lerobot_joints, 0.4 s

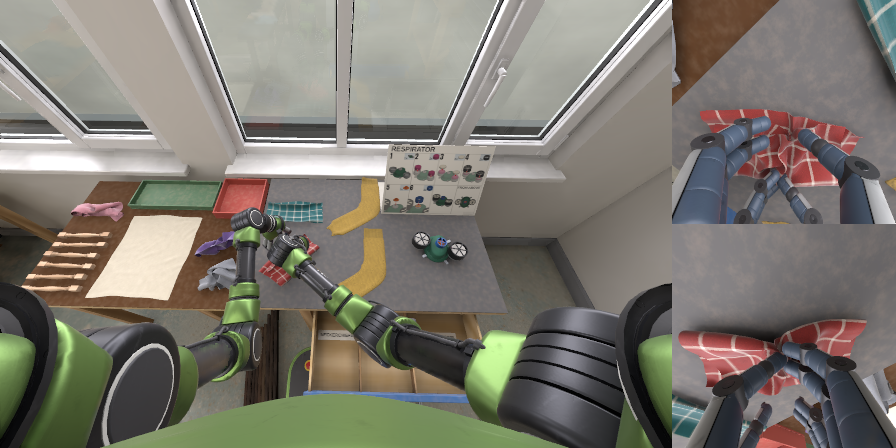R joints -49 18 73 -36 -78 -87, 484 159 803, 7 21 -97, -80 59 7, 0, tips 0 -6 146, 12 7 146, -12 6 148. L joints 7 6 91 30 -74 129, 543 223 813, -5 0 -100, 73 -68 -4, 30, tips 0 24 145, 12 -23 146, -12 -23 146. Torso joints 659. Base. Head 0 57. Camera 103 2 1651, 54 0 -84, 0 -100 0
{"right_j1.pos": -48.6, "right_j2.pos": 18.4, "right_j3.pos": 72.7, "right_j4.pos": -35.8, "right_j5.pos": -78.3, "right_j6.pos": -86.6, "right_grip.pos": 0, "right_thumb_x.pos": 0.0, "right_thumb_y.pos": -5.6, "right_thumb_z.pos": 145.9, "right_index_x.pos": 11.5, "right_index_y.pos": 6.9, "right_index_z.pos": 146.0, "right_middle_x.pos": -11.5, "right_middle_y.pos": 6.0, "right_middle_z.pos": 148.0, "left_j1.pos": 6.7, "left_j2.pos": 6.4, "left_j3.pos": 91.2, "left_j4.pos": 30.3, "left_j5.pos": -74.4, "left_j6.pos": 129.0, "left_grip.pos": 24, "left_thumb_x.pos": 0.0, "left_thumb_y.pos": 24.1, "left_thumb_z.pos": 145.5, "left_index_x.pos": 11.5, "left_index_y.pos": -22.6, "left_index_z.pos": 146.3, "left_middle_x.pos": -11.5, "left_middle_y.pos": -22.9, "left_middle_z.pos": 146.5, "t1.pos": 658.6, "forward.pos": 0.0, "left.pos": 0.0, "turn_left.pos": 0.0, "pan.pos": 0.1, "tilt.pos": 57.2}

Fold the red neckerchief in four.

{"right_j1.pos": -48.6, "right_j2.pos": 18.4, "right_j3.pos": 72.7, "right_j4.pos": -35.8, "right_j5.pos": -78.3, "right_j6.pos": -86.6, "right_grip.pos": 0, "right_thumb_x.pos": 0.0, "right_thumb_y.pos": 8.6, "right_thumb_z.pos": 138.7, "right_index_x.pos": 11.5, "right_index_y.pos": -0.7, "right_index_z.pos": 142.7, "right_middle_x.pos": -11.5, "right_middle_y.pos": -7.3, "right_middle_z.pos": 141.8, "left_j1.pos": 6.6, "left_j2.pos": 6.4, "left_j3.pos": 90.4, "left_j4.pos": 31.2, "left_j5.pos": -75.1, "left_j6.pos": 123.4, "left_grip.pos": 24, "left_thumb_x.pos": 0.0, "left_thumb_y.pos": 24.6, "left_thumb_z.pos": 145.8, "left_index_x.pos": 11.5, "left_index_y.pos": -22.7, "left_index_z.pos": 146.2, "left_middle_x.pos": -11.5, "left_middle_y.pos": -23.4, "left_middle_z.pos": 146.5, "t1.pos": 658.6, "forward.pos": 0.0, "left.pos": -0.1, "turn_left.pos": 0.0, "pan.pos": 0.1, "tilt.pos": 57.2}
